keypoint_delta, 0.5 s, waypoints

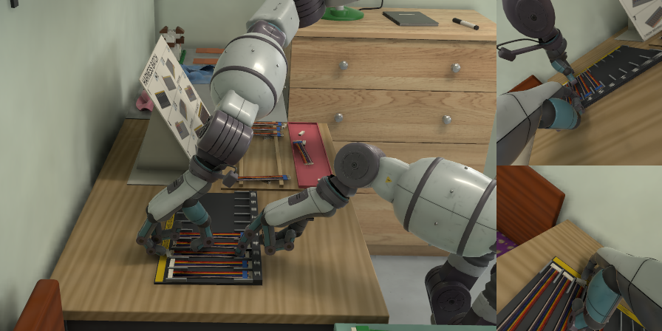R -119 689 1061, 11 99 1, -99 11 -11, 29, tips 24 24 133, 25 92 135, 8 54 92. L 83 685 1038, -6 100 1, 100 6 2, 0, tips 44 -96 117, 40 -140 148, 7 -50 81. Base. Camera 697, 1 42 91, 100 -3 0

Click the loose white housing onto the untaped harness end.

R494503500506500500498501499t500500500i500500499m500500500 L489506500519499496519503496t500500500i497515505m500500500 B500500500
